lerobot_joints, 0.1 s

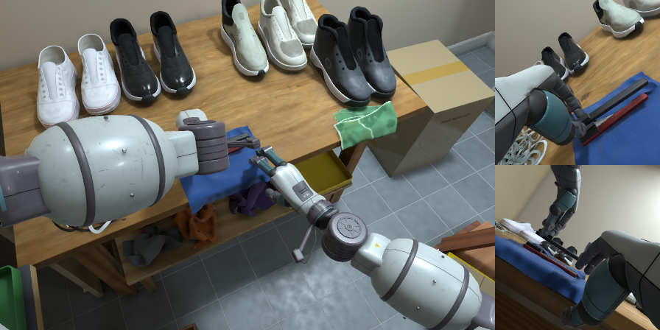R joints 0 13 -27 109 -80 -19 85, 556 -24 767, 75 14 -65, 64 11 76, 78, tips 21 9 153, 30 107 155, 6 108 154. L joints 95 43 -114 114 14 -65 97, 661 111 835, 17 5 -98, -98 7 -17, 6, tips 22 -45 153, 30 -72 154, 6 -71 154. Torso joints 519. Base. Camera 169 220 1495, 50 -25 -83, -43 -90 1
{"right_j1.pos": 0.2, "right_j2.pos": 12.8, "right_j3.pos": -26.8, "right_j4.pos": 109.4, "right_j5.pos": -80.4, "right_j6.pos": -19.1, "right_j7.pos": 84.9, "right_grip.pos": 66, "right_thumb_x.pos": 21.1, "right_thumb_y.pos": 8.6, "right_thumb_z.pos": 153.0, "right_index_x.pos": 29.9, "right_index_y.pos": 107.0, "right_index_z.pos": 154.5, "right_middle_x.pos": 5.9, "right_middle_y.pos": 107.7, "right_middle_z.pos": 154.4, "left_j1.pos": 94.5, "left_j2.pos": 42.7, "left_j3.pos": -114.1, "left_j4.pos": 114.4, "left_j5.pos": 14.1, "left_j6.pos": -65.2, "left_j7.pos": 97.0, "left_grip.pos": 5, "left_thumb_x.pos": 21.7, "left_thumb_y.pos": -44.8, "left_thumb_z.pos": 153.1, "left_index_x.pos": 29.6, "left_index_y.pos": -71.9, "left_index_z.pos": 154.2, "left_middle_x.pos": 5.8, "left_middle_y.pos": -70.5, "left_middle_z.pos": 154.3, "t1.pos": 519.4, "forward.pos": 0.0, "left.pos": 0.0, "turn_left.pos": 0.0}

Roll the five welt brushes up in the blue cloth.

{"right_j1.pos": -1.1, "right_j2.pos": 12.8, "right_j3.pos": -26.8, "right_j4.pos": 110.0, "right_j5.pos": -82.4, "right_j6.pos": -19.1, "right_j7.pos": 86.3, "right_grip.pos": 66, "right_thumb_x.pos": 21.1, "right_thumb_y.pos": 8.7, "right_thumb_z.pos": 153.2, "right_index_x.pos": 30.0, "right_index_y.pos": 106.8, "right_index_z.pos": 154.4, "right_middle_x.pos": 6.0, "right_middle_y.pos": 107.6, "right_middle_z.pos": 153.9, "left_j1.pos": 95.1, "left_j2.pos": 44.3, "left_j3.pos": -113.9, "left_j4.pos": 115.7, "left_j5.pos": 14.5, "left_j6.pos": -65.0, "left_j7.pos": 96.2, "left_grip.pos": 0, "left_thumb_x.pos": 22.4, "left_thumb_y.pos": -56.8, "left_thumb_z.pos": 149.2, "left_index_x.pos": 29.4, "left_index_y.pos": -64.2, "left_index_z.pos": 151.5, "left_middle_x.pos": 5.8, "left_middle_y.pos": -66.2, "left_middle_z.pos": 152.6, "t1.pos": 519.4, "forward.pos": 0.1, "left.pos": 0.0, "turn_left.pos": 0.0}
